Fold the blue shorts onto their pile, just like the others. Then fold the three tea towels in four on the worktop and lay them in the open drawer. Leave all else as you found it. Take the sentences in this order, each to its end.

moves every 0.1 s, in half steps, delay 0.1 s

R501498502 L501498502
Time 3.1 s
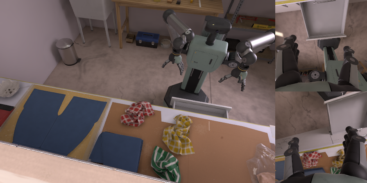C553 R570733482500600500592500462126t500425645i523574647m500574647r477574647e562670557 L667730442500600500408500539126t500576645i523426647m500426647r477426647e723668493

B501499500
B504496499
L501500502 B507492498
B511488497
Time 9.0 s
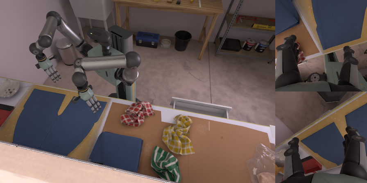C553 R342733466500600500578500437126t500425645i523574647m500574647r477574647e351666542 L424730401500600500422500563126t500576645i523426647m500426647r477426647e495665430

Re477484500 Le508484477
Re477482500 Le507482475
Re477480500 Le507480475
R502500501e477478500 Le505478476
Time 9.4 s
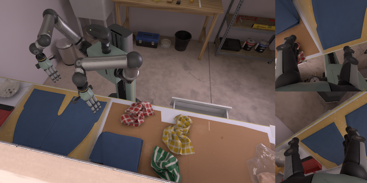C553 R342733466500600500578500438126t500425645i523574647m500574647r477574647e345662543 L424730401500600500422500563126t500576645i523426647m500426647r477426647e498660424

Re477478499 Le505478476
Re476478497 L501500502e503478476
Re477478499 Le501478477
Re478476496 Le501476477
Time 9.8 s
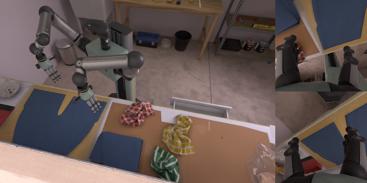C553 R342733466500600500578500438126t500425645i523574647m500574647r477574647e341658543 L424730401500600500422500563126t500576645i523426647m500426647r477426647e499656420

Re480476495 Le501476477
Re480476495 Le500476477
R503500503e481476493 Le498476480
Re481476493 Le498474480
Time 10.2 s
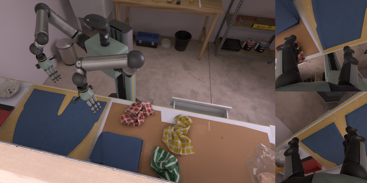C553 R342733466500600500578500438126t500425645i523574647m500574647r477574647e336651542 L424730401500600500422500563126t500576645i523426647m500426647r477426647e500649414

Re481476493 Le496474480
Re483474492 Le496476480
Re485476490 Le494476481
Re485476490 L503498503e492476481
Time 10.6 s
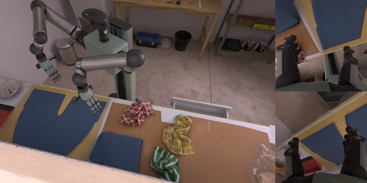C553 R342733466500600500578500438126t500425645i523574647m500574647r477574647e333645540 L424730400500600500422500563126t500576645i523426647m500426647r477426647e499643410

Re485476490 Le493474483
R501498504e486476489 Le491474484
Re486476489 Le491476482
Re486476487 Le491476482
